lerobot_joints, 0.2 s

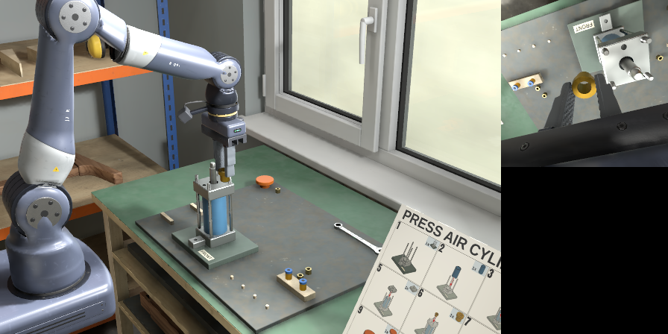R joints 5 22 90 0 68 -5, 466 -38 240, 0 0 -100, 0 100 0, 28. Torso joints 471. Base. Camera -233 -1166 826, 52 76 -40, 82 -57 -2
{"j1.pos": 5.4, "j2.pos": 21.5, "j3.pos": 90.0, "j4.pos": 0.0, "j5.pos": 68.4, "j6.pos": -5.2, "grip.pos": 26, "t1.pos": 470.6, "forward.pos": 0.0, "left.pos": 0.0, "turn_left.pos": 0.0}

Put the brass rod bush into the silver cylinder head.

{"j1.pos": -0.7, "j2.pos": 20.1, "j3.pos": 86.4, "j4.pos": 0.4, "j5.pos": 73.4, "j6.pos": 0.8, "grip.pos": 0, "t1.pos": 470.6, "forward.pos": 0.1, "left.pos": 0.1, "turn_left.pos": 0.0}
